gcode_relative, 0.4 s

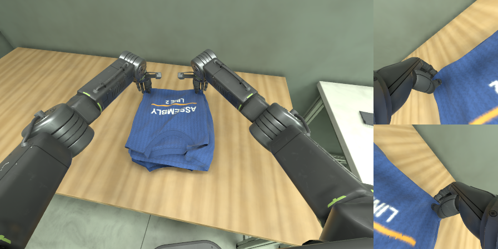R 697 -108 84, -11 1 -99, 99 -8 -11, 0, tips 14 41 100, 17 53 106, 3 50 106, -10 44 103, -23 45 92. L 716 97 85, -9 0 -100, -100 4 9, 0, tips 17 -40 101, 18 -53 106, 3 -49 105, -11 -43 102, -23 -45 92. Base. Head -6 52. Camera 130 -8 590, 62 -6 -79, -10 -99 0

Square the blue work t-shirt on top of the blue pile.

T1 G91 G1 X3.0 Y1.0 Z-0.6
T2 G91 G1 X0.7 Y1.5 Z-0.7 A0.4 B0.1 C0.3 S0.0
